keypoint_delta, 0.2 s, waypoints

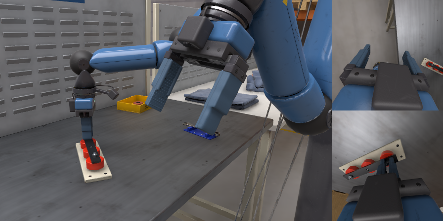R -239 331 838, 0 100 0, -14 0 99, 12. L 20 107 363, -42 86 -29, -62 -4 78, 94. Base. Camera 391, 1 28 96, 100 -2 0

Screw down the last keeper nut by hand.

R500500500488500513511500487 L500500500
